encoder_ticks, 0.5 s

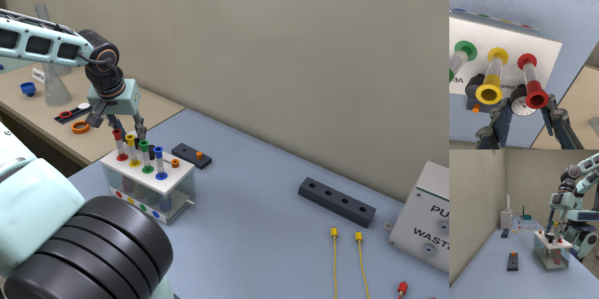R joints 77 -58 110 111 78 45 -37, 386 421 938, 30 20 -93, -55 84 0, 40. Torso joints 391. Base. Camera -39 -191 1443, 64 46 -62, 60 -80 2
2923,1390,3304,3309,2930,2556,1629,40,391,0,0,2048

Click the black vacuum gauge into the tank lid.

2925,1388,3303,3302,2913,2570,1642,28,390,0,0,2048
